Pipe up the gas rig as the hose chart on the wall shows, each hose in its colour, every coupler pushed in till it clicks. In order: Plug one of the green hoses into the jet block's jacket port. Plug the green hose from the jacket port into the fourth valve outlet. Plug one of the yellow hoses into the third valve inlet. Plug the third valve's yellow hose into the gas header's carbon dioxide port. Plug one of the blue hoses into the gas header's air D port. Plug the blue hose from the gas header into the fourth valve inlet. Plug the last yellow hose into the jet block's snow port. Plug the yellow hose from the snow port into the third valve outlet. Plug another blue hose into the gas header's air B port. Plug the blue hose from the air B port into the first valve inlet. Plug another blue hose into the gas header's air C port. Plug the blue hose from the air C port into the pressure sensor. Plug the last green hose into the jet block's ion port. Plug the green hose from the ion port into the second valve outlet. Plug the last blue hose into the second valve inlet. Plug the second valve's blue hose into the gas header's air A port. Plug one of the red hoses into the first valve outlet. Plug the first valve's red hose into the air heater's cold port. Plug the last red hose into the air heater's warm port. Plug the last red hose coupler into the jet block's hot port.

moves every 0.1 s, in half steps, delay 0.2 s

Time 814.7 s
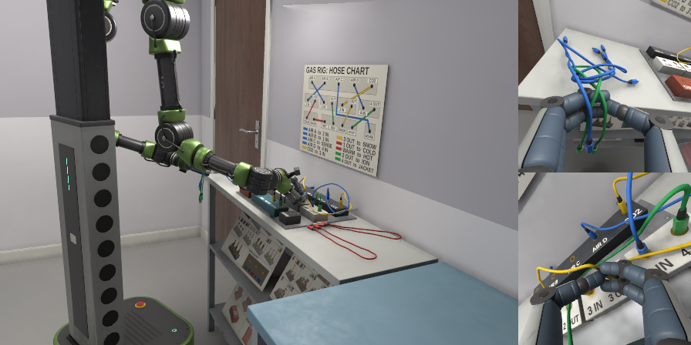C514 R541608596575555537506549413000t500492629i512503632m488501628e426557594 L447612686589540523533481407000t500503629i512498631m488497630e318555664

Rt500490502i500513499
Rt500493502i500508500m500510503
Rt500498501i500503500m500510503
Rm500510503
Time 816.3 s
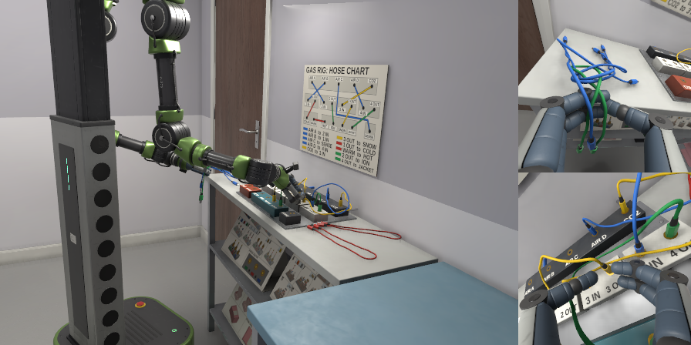C514 R537604595570564531510535407020t500483630i512516630m488524633e422557596 L447612686588541523533481407000t500503629i512498631m488497630e318555664

R483470494481492506500
R490480497489496503500
hold
hold
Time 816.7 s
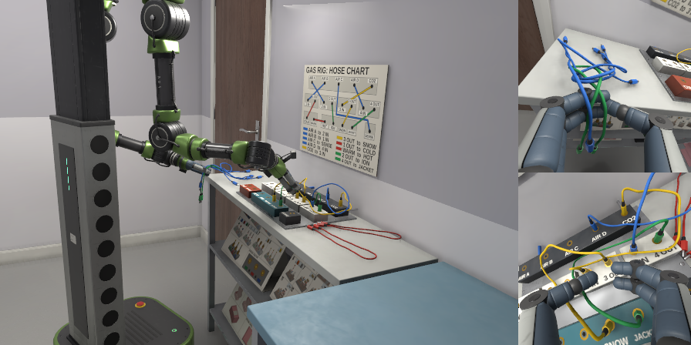C514 R533598593565571525514522403017t500483630i512516630m488517631e421557597 L447612686589540523533481407000t500503629i512498631m488497630e318555664

R498498499
hold
hold
hold
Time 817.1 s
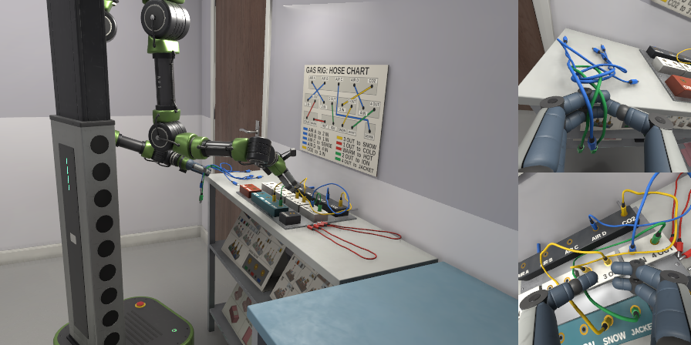C514 R533598593565572525514520403016t500483630i512516630m488517631e420557597 L447612686589540523533481407000t500503629i512498631m488497630e318555664

hold
hold
hold
hold
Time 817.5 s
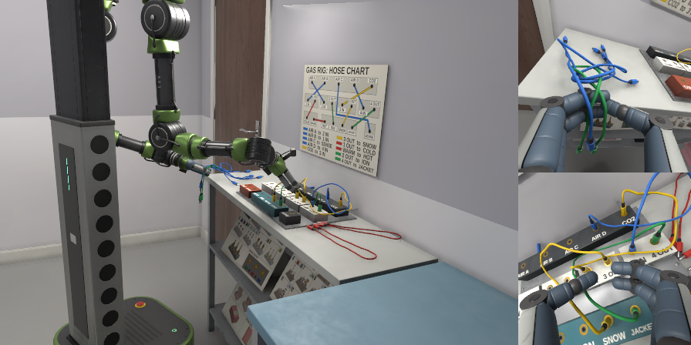C514 R533598593565572525514521403016t500483630i512516630m488517631e420557597 L447612686589540523533481407000t500503629i512498631m488497630e318555664

hold
hold
hold
hold
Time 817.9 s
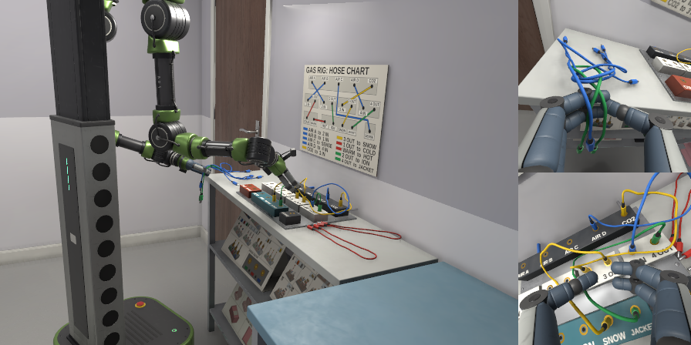C514 R533598593565572525514521403016t500483630i512516630m488517631e420557597 L447612686589540523533481407000t500503629i512498631m488497630e318555664

hold
hold
hold
hold
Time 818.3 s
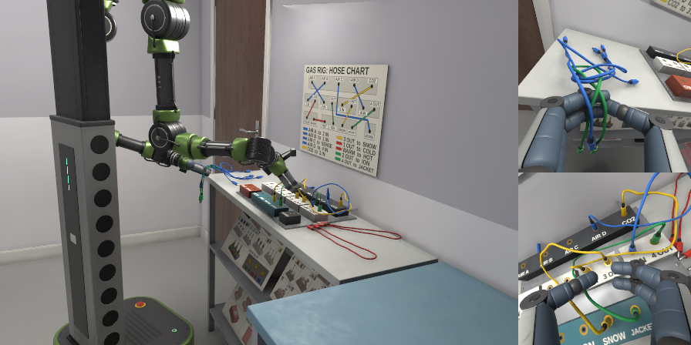C514 R533598593565572525514521403016t500483630i512516630m488517631e420557597 L447612686589540523533481407000t500503629i512498631m488497630e318555664

R497494501498498499500
R494472512492494498500
R491450527484486496500
R485446551473474495500
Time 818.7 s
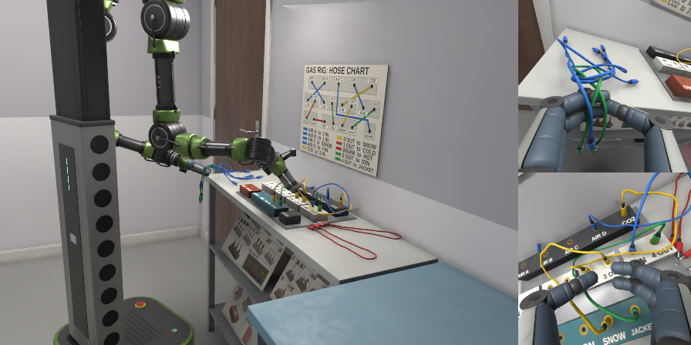C514 R533597593565572525514520403016t500483630i512516630m488517631e420557597 L447612686589540523533481407000t500503629i512498631m488497630e318555664

R480456571462464492500
R475478584455458491500
R475492588453454487500
R475502588454452485500
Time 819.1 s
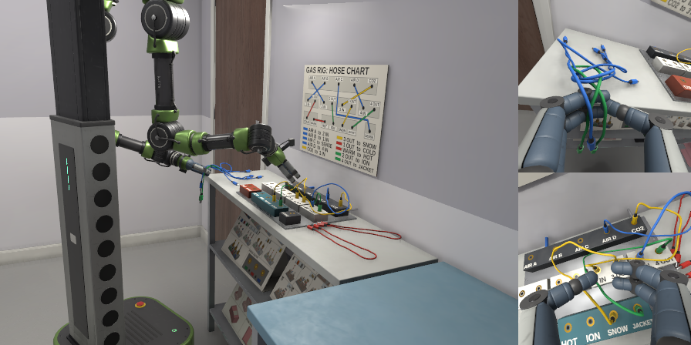C514 R531591600564573523526507404016t500483630i512516630m488517631e419557597 L447612686589540523533481407000t500503629i512498631m488497630e318555664

R475506588455450484500
R474506586455450484500
R474508586456450484500
R475508584457450483500
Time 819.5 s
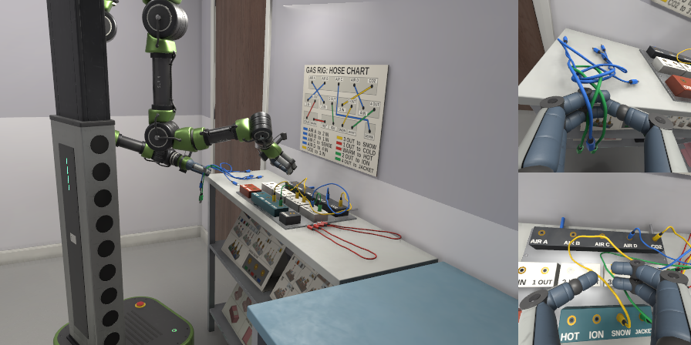C514 R527590616564574519552476418016t500483630i512516630m488517631e415557597 L447612686588540523533481407000t500503629i512498631m488497630e318555664

R475508584459450484500
R475508584460448482500
R476508582462448483500
R476508582463446481500
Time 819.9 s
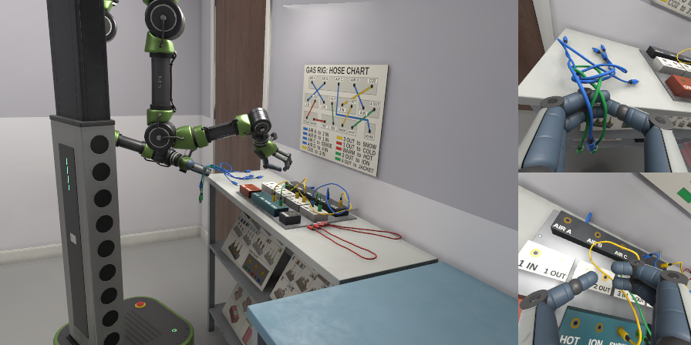C514 R523592630566573520568453444016t500483630i512516630m488517631e415557595 L447612686588540523533481407000t500503629i512498631m488497630e318555664

R475508579463446481500
R475508579463446481500
R475506579463446481500
R477506580463446481500
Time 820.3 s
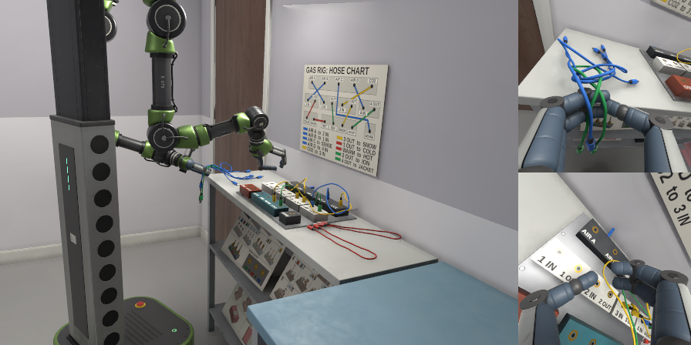C514 R520593642567570524574438474016t500483630i512516630m488517631e416557595 L447612686588540523533481407000t500503629i512498631m488497630e318555664

R477506580463444481500
R477510580464446482500
R477510580465446480500
R477510580465446480500
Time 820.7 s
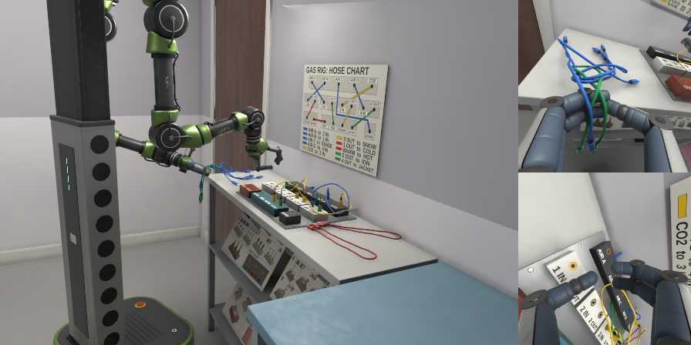C514 R517595655567569529569428511016t500483630i512516630m488517631e420557596 L447612686588541523533481407000t500503629i512498631m488497630e318555664

R475510579463446479500
R477512580463446479500
R475514579464446477500
R477514580464446477500
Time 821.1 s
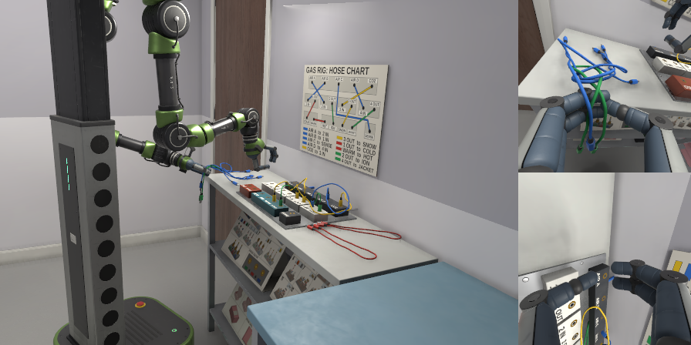C514 R513597671564568536549428549016t500483630i512516630m488517631e424557600 L447612686588541523533481407000t500503629i512498631m488497630e318555664

R475516579464446477500
R477516580464446477500
R478520579464446477500
R478524579465446476500
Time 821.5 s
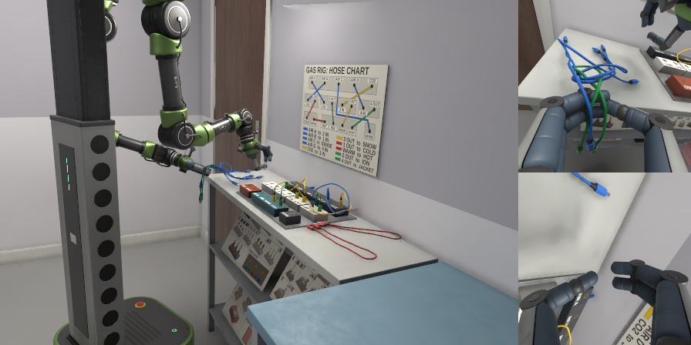C514 R510599682561568541525435572016t500483630i512516630m488517631e427557605 L447612686588540523533481407000t500503629i512498631m488497630e318555664

R478530579464448475500
R477540576464448475500
R478550574464450477500
R483560556471460483500
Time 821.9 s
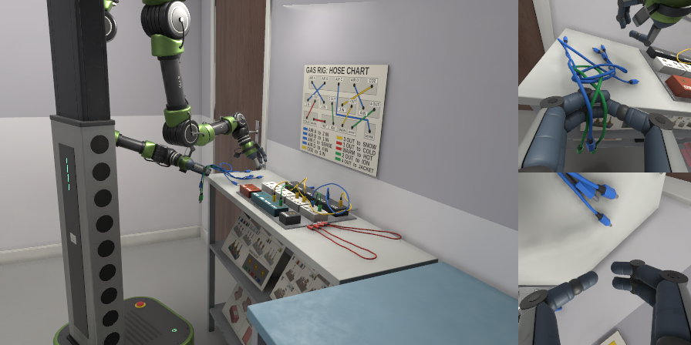C514 R506603696557569545493450586016t500483630i512516630m488517631e429556611 L447612686588540523533481407000t500503629i512498631m488497630e318555664

R487560538481472488500
R493542519490484493500
hold
R499506502
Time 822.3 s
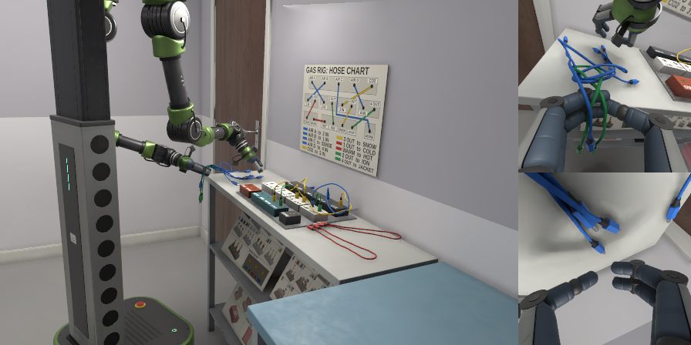C514 R503614707554571546465469589016t500483630i512516630m488517631e431554620 L447612686588541523533481407000t500503629i512498631m488497630e318555664

hold
hold
hold
hold
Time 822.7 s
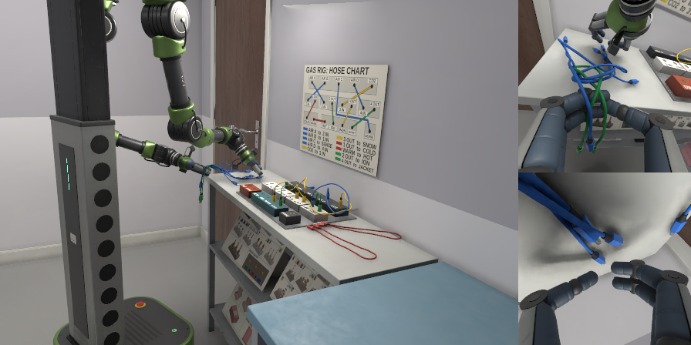C514 R503615707553571546463470588016t500483630i512516630m488517631e431554620 L447612686589540523533481407000t500503629i512498631m488497630e318555664

hold
hold
hold
hold
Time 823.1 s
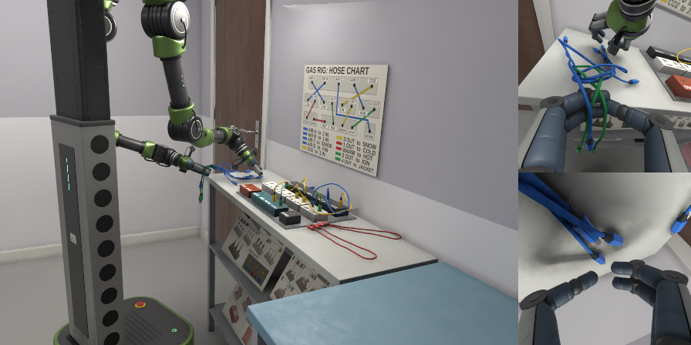C514 R503615707553571546463470588016t500483630i512516630m488517631e431554620 L447612686589540523533481407000t500503629i512498631m488497630e318555664

hold
hold
hold
hold
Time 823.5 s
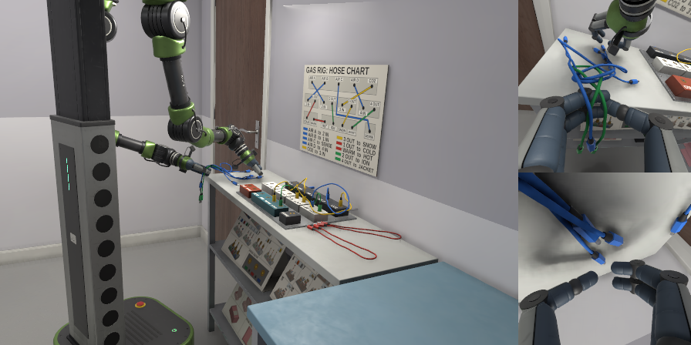C514 R503615707553571546463470588016t500483630i512516630m488517631e431554620 L447612686589540523533481407000t500503629i512498631m488497630e318555664

hold
R497510496
R497520496500502500500
R497526496
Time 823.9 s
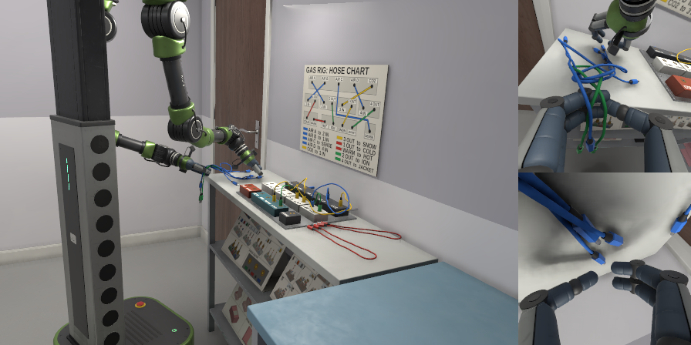C514 R503615707553571546463470588016t500483630i512516630m488517631e431554620 L447612686589540523533481407000t500503629i512498631m488497630e318555664

R499522497
R499516497
hold
hold
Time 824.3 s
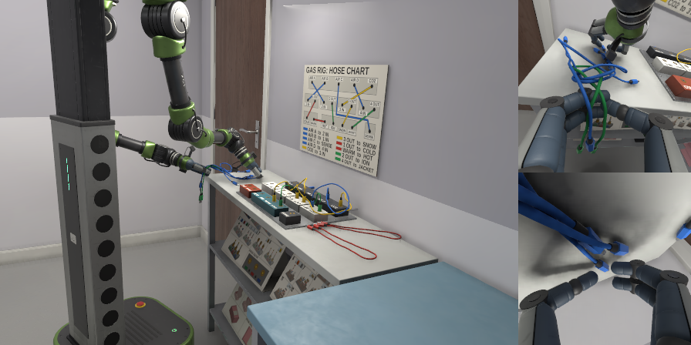C514 R503619707554571546464470588016t500483630i512516630m488517631e432553621 L447612686589540523533481407000t500503629i512498631m488497630e318555664

hold
R498500499t500504500i500496500m500495500
R498502499t500505500i500495500
R498502499t500505500i500495500m500495500
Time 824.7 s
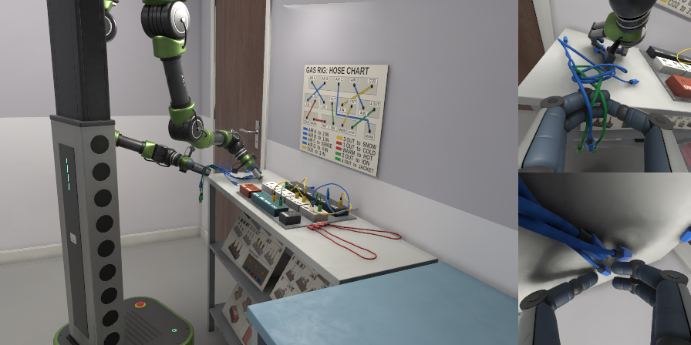C514 R503620707554571546464470588016t500483630i512516630m488517631e432553621 L447612686589540523533481407000t500503629i512498631m488497630e318555664

R498502499t500505500i500495500m500494500
Rt500505500i500495500m500494500
R499502497t500500499i500500499m500494500
Rt500501499i500499499m500499499
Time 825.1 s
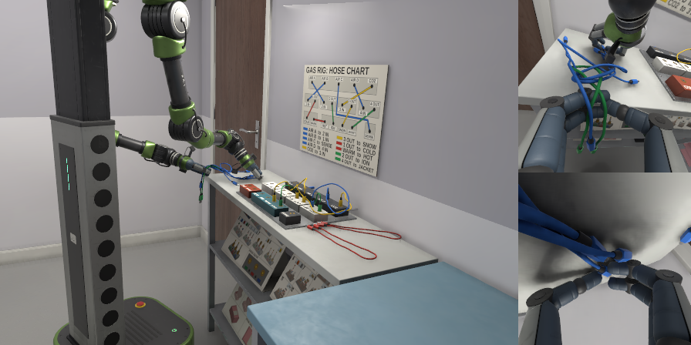C514 R503620707554571546464470588005t500488630i512512631m488510631e432553621 L447612686589540523533481407000t500503629i512498631m488497630e318555664

Rt500503497i500497498m500499498
Rt500506497i500495498m500499498
hold
Rt500504498
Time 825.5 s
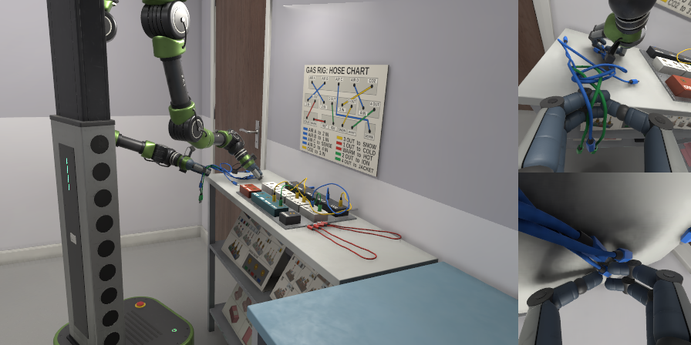C514 R503621707554571546464470588003t500489629i512513630m488507630e432553621 L447612686589540523533481407000t500503629i512498631m488497630e318555664

R499500497t500503499
R498494499
R498484499
R498474499
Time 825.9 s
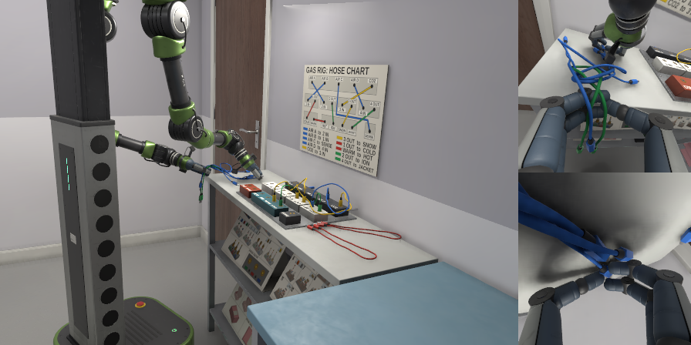C514 R503621707554571546464470588001t500491628i512513631m488506629e432553621 L447612686589540523533481407000t500503629i512498631m488497630e318555664

R499468497t500501499
R499474497t500500501i500495498m500501501
hold
Rt500501500
